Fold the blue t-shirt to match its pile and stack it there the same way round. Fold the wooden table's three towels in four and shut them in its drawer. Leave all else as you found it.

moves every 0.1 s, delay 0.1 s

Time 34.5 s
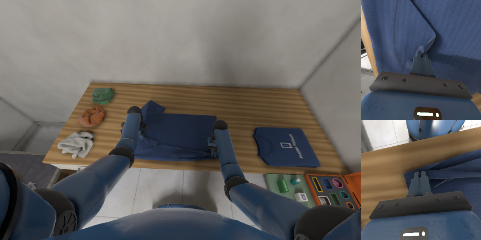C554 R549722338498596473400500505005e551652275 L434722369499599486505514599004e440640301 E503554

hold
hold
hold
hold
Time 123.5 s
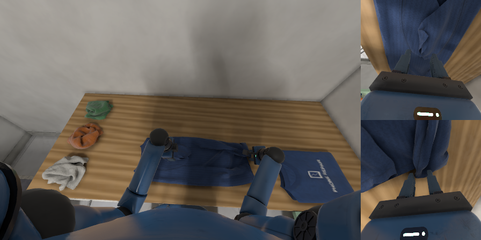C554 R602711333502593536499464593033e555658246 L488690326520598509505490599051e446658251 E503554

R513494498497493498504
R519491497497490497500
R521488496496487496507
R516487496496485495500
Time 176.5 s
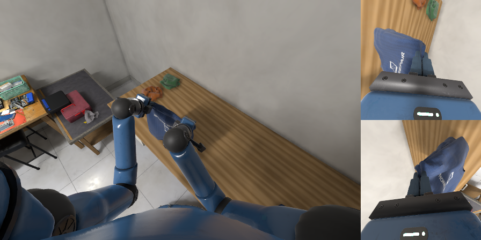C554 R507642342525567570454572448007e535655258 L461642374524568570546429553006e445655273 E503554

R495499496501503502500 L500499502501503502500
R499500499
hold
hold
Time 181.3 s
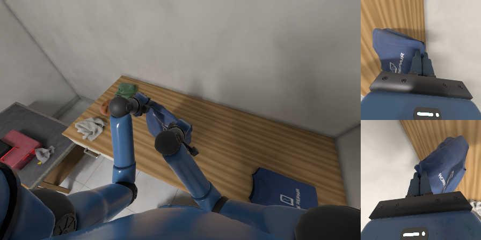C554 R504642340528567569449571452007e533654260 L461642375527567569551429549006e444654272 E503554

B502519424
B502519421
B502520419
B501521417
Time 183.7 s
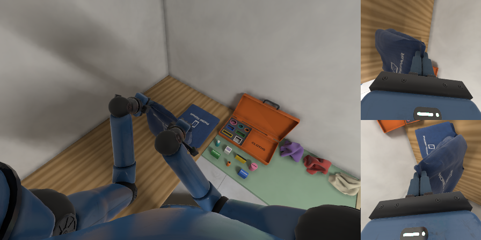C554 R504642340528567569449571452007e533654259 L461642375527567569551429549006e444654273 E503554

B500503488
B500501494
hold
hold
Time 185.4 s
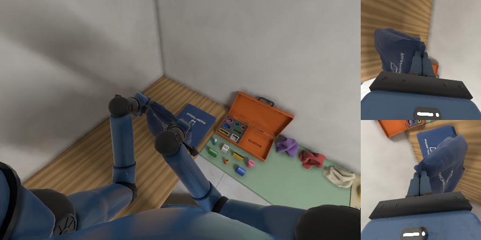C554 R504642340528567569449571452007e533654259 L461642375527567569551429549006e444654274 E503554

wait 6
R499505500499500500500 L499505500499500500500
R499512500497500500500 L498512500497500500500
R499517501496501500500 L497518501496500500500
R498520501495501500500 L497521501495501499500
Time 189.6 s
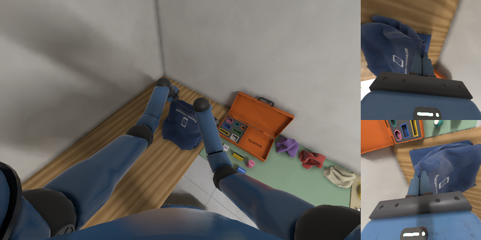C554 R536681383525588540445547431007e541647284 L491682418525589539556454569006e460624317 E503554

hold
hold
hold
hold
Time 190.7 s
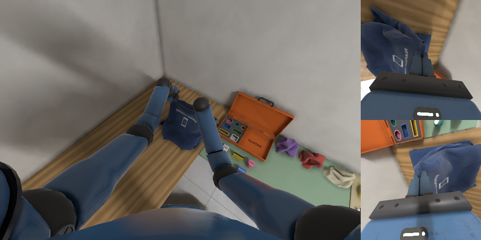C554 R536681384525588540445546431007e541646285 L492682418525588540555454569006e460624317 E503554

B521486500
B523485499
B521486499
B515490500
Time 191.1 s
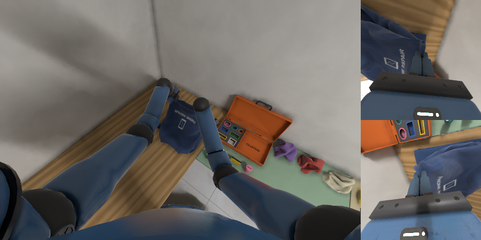C554 R536682383525589539445546431007e540646283 L492682418525589539555454569006e458624315 E503554

B508495500
hold
hold
R498497497
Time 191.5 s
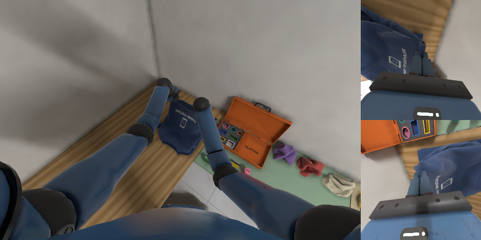C554 R536682383525589539445546431007e540646284 L492682418524589539556454569006e459623317 E503554

hold
hold
hold
hold
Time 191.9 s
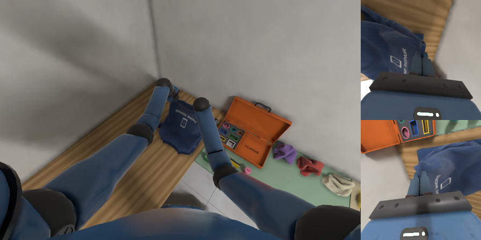C554 R536682383525589539445546431007e541646284 L492682418525589539555454569006e460624317 E503554

hold
hold
hold
hold
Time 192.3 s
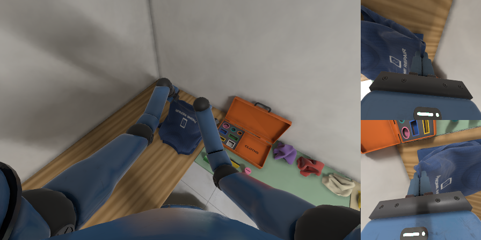C554 R536682384525589539445546431007e541646285 L492682418525589539555454569006e460624317 E503554

hold
hold
hold
hold
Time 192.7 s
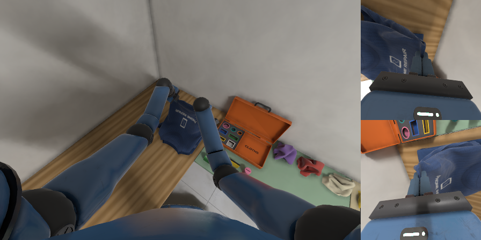C554 R536682383525589539445546431007e541646284 L492682418525589539555454569006e460624317 E503554

hold
hold
hold
hold
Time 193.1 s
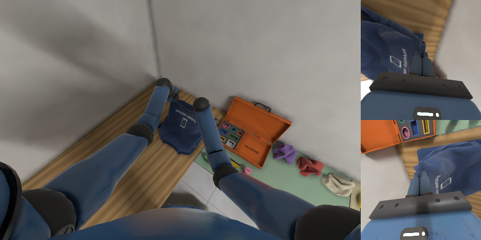C554 R536682384525589539445546431007e541646285 L492682418525589539555454569006e460624317 E503554

hold
R499500499 L499500499 B501499500
R498499498 L498499498 B502499499
R497499497 L497499497 B503499499
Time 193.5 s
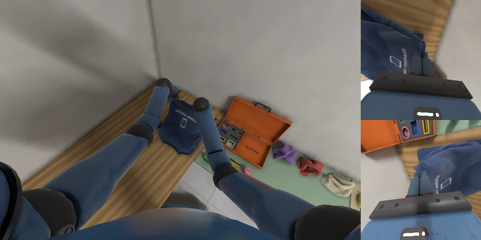C554 R536682383525589539445546431007e541646284 L491682418525589539555454569006e460624317 E503554

R496500497 L496500496 B504498498
R495500496 L494500495 B504497498
R495500495500499500500 L494500495500499500500 B505497498
R494500494 L493500494 B506497498
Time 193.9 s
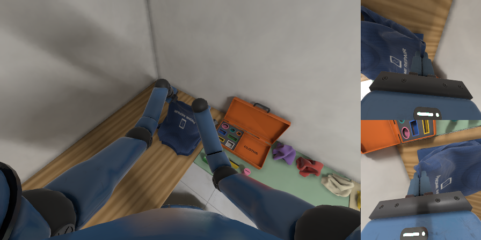C554 R534682382525588539445546431007e540647283 L489682416525588540555454569006e458626314 E503554

R493499494 L492499492 B507496497
R491499493 L491499492 B508495496
R491500492500499500500 L490500491500499500500 B509495496
R491500492 L489500491 B510495496
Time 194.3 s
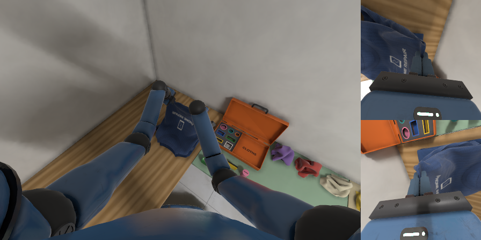C554 R530682379524588540446547430007e539648281 L486682413524588540555453570006e456631311 E503554

R490500492499499501500 L488500490 B510494496
R488500491 L488500489499499500500 B510493496
R488500489500499500500 L488500488 B511493496
R488499488 L487500487500499501500 B512494495
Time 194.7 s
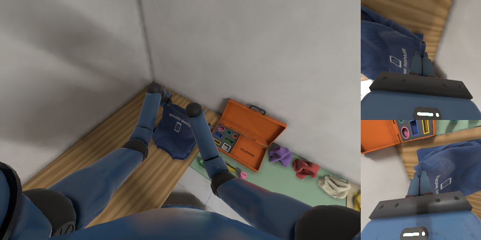C554 R525682374523589540447546429007e538649278 L480682407524589540553454571006e453637305 E503554

R487499488500499500500 L485499487 B513493495
R486500489 L485500487500499500500 B513493494
R486500489499499500500 L485500487 B513492494
R486500488 L485500486500499500500 B513492494
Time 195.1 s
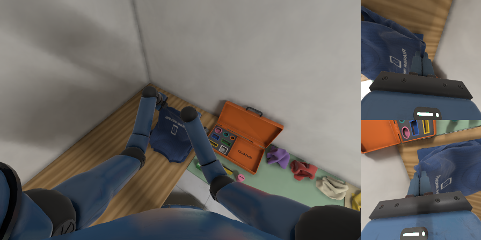C554 R520682370523588540448546429007e537650275 L474682402523588541552454571006e450640300 E503554

R486500487500499501500 L485499485500498500500 B514492495
R486499486500498501500 L485500484 B515492494
R485499486 L484500485499499500500 B515492494
R485500487500499500500 L484500485499499500500 B514491494
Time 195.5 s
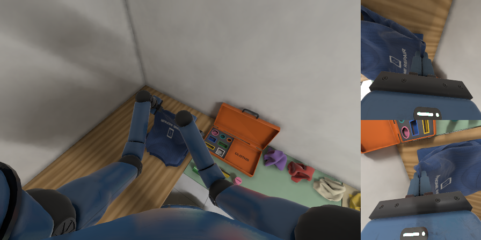C554 R513682365522589541449546427007e535651272 L467682396522588541551453572006e447645294 E503554

R485500487500499500500 L484500485500499500500 B514491494
R486500486500499500500 L483500484500499500500 B515491494
R486500485500499500500 L484499483500499501500 B515492494
R485500486499499500500 L484499484500499501500 B514492494
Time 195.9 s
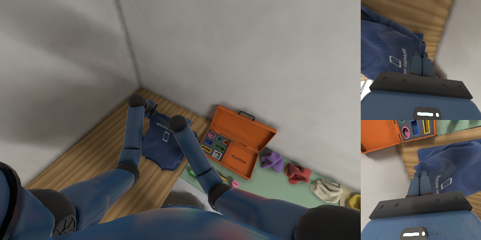C554 R507682359522588541451547427007e534652269 L459682389522588541550454573006e445648287 E503554

R486499487499499500500 L485500485500499500500 B514492494
R486499487500499500500 L485500485500498500500 B514492494
R486500486500499501500 L485500485 B514492494
R487500486500499501500 L486499485499499500500 B514492495
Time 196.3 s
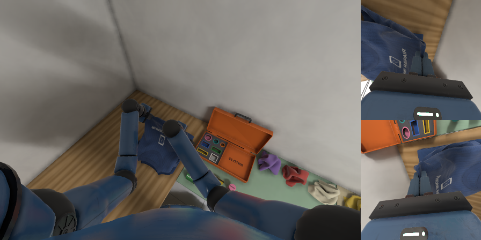C554 R500682353521588542452546426007e533652266 L453682382520588542548454574006e443651281 E503554

R488500487500498500500 L487499485 B513492495
R488500488 L487500486500499500500 B512493495
R488499488 L487500486 B512493495
R489499488499499500500 L488500486500499500500 B512494495
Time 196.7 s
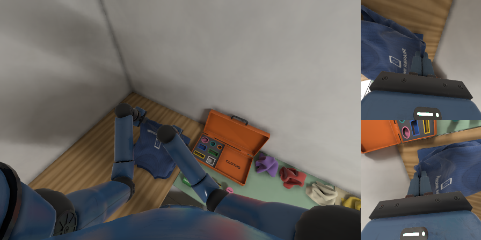C554 R495682347520588542453546425007e532653263 L446682376520589542547454575006e441653275 E503554

R490500489 L488500488 B511494495
R490500490500499501500 L489500489500499500500 B510494496
R491499491 L490499489 B509494496
R492499491500499500500 L492499489 B509495496
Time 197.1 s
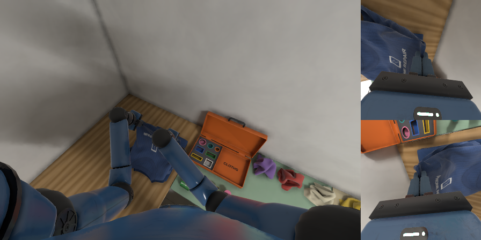C554 R490682342519589542454546424007e532653262 L442682371519588543546453576006e441655270 E503554

R493499491 L493500490499499501500 B508496496
R493500492 L492499492 B507496497
R493500494 L493499493 B506496498
R494500494 L494500493 B506496498
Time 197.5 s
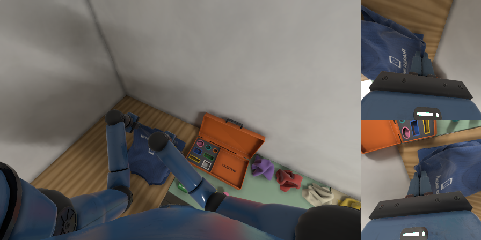C554 R487682339519589542455546424007e531653261 L438682367518589542545454577006e440656268 E503554

R496499495500499500500 L495500494 B505497498
R497499496 L496499496500499500500 B504498498
R498500497 L498499497 B503499499
R498500497 L498500497
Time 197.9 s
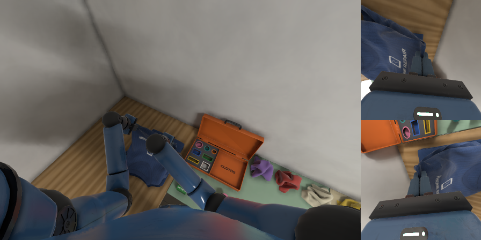C554 R485682337519588543456546423007e530653260 L436682365518589542544454577006e440656266 E503554

B501499500
hold
hold
hold
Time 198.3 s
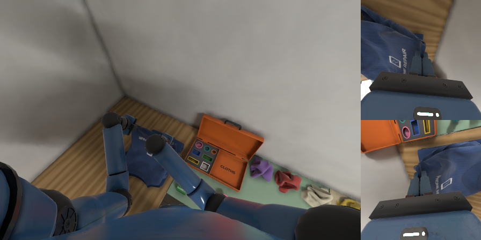C554 R485682337519588543456547423007e531653261 L436682365518589542544454577006e441656266 E503554

hold
hold
hold
Re499503501 L500499500e500503501
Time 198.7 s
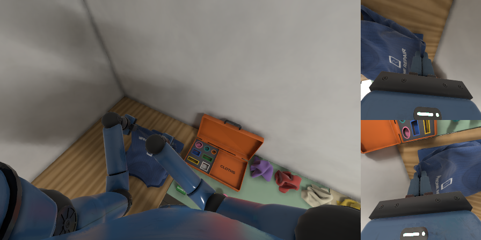C554 R485682337519588543456546423007e530653260 L436682365518589542544454577006e440656266 E503554

R500499500e498507502 Le499507503
R500498500e497510503 L500498500e499511504
Re496513503 L500498500e499513506
Re495515504 Le498516507
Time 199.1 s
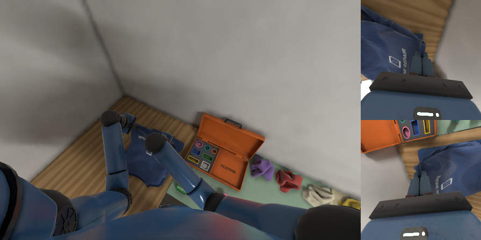C554 R485678337519588543456546423007e530652261 L436678365518589543544454577006e440655267 E503554

Re495516505 Le498517508
Re495516505 Le498517508
Re495515505 L500499500e498516509
Re495514504 L500500500e498514508
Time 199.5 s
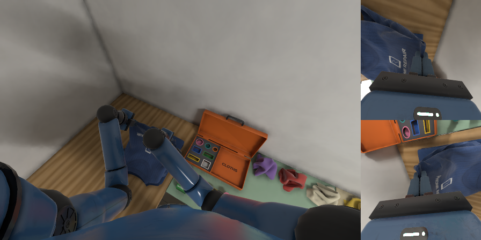C554 R485670337519588543456546423007e528651263 L436670364518589543544454577006e440654270 E503554

R500500500e496511504 Le499512507
Re497509503 L500500500e499509505
Le499505503
R500500499
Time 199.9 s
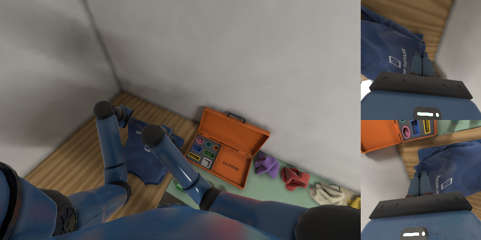C554 R485664337519588543456546423007e526651265 L436664364518589542544454577006e439654273 E503554

hold
hold
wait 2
R502503502499500501500 L502503502499500501500
R503507504498500501500 L503507504498500501500
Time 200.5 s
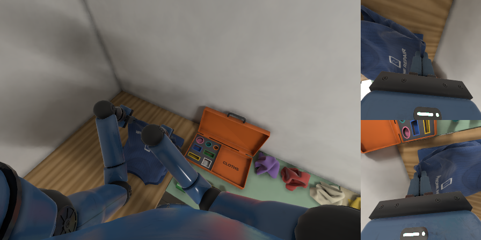C554 R485664337519588543456546423007e526651265 L436664365518589542544454577006e439654273 E503554

R505511507497500501500 L504511507497500501500
R505513509496500502500 L505513508496500502500
R506516510495500503500 L506515509495500502500
R506516510494500503500 L507516510495500502500
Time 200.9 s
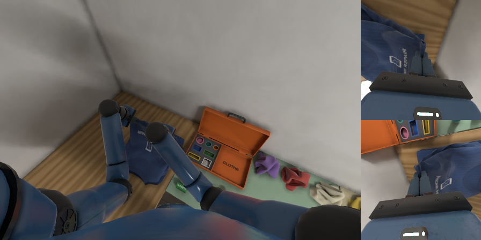C554 R487669340517591539455542421007e527651266 L437669367516591539545458579006e439654275 E503554

R507517510494500502500 L506517510495500503500
R506517510495500503500 L506517511495500503500
R506517510495500503500 L506517510495500502500
R506517510495500502500 L506517509494500502500
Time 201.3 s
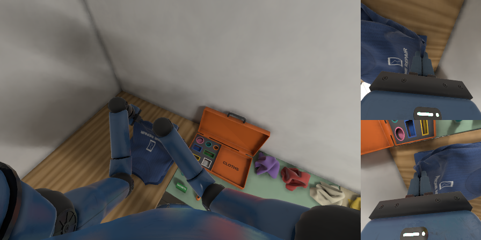C554 R489676344513594531453534418007e529651269 L440677372513594531547466582006e441652280 E503554

R506517510495500502500 L506517510494500503500
R506517510494500503500 L506517510495500503500
R506517510494500503500 L506517509495500502500
R506517510495500503500 L505516510495500502500
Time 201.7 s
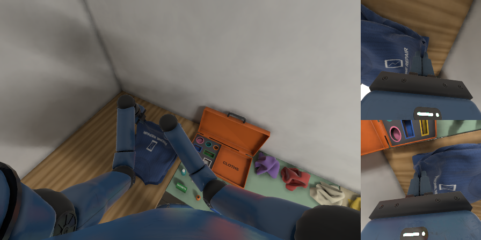C554 R492684349510597523452525416007e530650272 L443684376509597523548475584006e442649286 E503554

R505517509495500502500 L506517510495500502500
R505517509494500502500 L506517509494500503500
R506517509494500503500 L505517509494500503500
R506517510495500503500 L505517509495500502500
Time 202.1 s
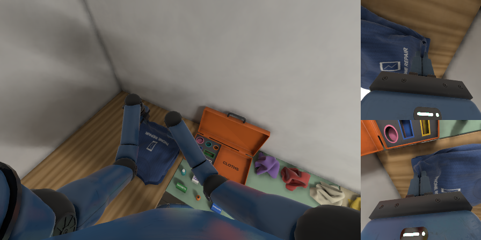C554 R494692353507599515452516414007e531648277 L445692381506599515549484586006e443646293 E503554

R506518509494500502500 L505517509495500502500
R505517509494500502500 L505517509494500502500
R505516508495500503500 L505516509494500502500
R504514508495500503500 L504514508495500502500
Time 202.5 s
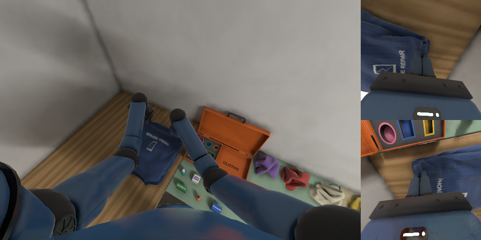C554 R497700358503600506451507413007e531646283 L448700385503600506549493587006e445640301 E503554

R504512506496500502500 L503511506497500502500
R502508504497500501500 L503508504498500502500
R501504501 L502504502
L500501500499500500500
